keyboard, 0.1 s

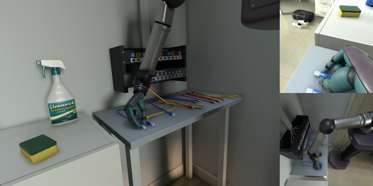R -14 236 546, 29 85 -44, -84 1 -54, 1, tips 15 35 124, 16 58 126, 6 44 69, -10 40 61, -21 39 55. Base. Camera 1031, -2 20 98, 100 8 0

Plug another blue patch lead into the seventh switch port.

> r3 x1 thumb 0 -1 0 middle 0 0 -1 ring 0 0 -1 little 0 0 -1
